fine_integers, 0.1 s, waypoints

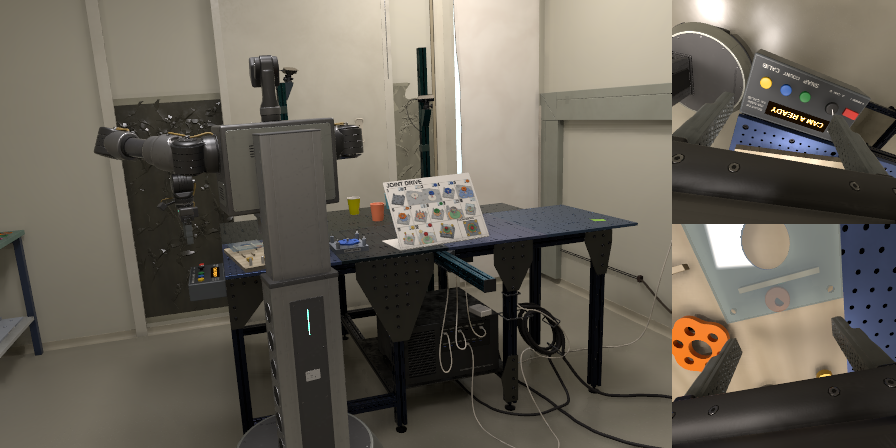R 640 -71 74, 0 0 -100, 100 4 0, 97. L 413 265 148, 0 0 -100, 100 0 0, 102. Base. Camera -1632 426 574, 92 -34 -20, -36 -93 -7
64006,-7138,7446,-21796,-22603,35,9715,41260,26465,14833,-22216,-22210,-1,10153,0,0,0

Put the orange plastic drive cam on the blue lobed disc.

63974,-7032,7078,-21785,-22641,22,5715,41219,26448,14794,-22313,-22164,-29,10153,-67,0,-5
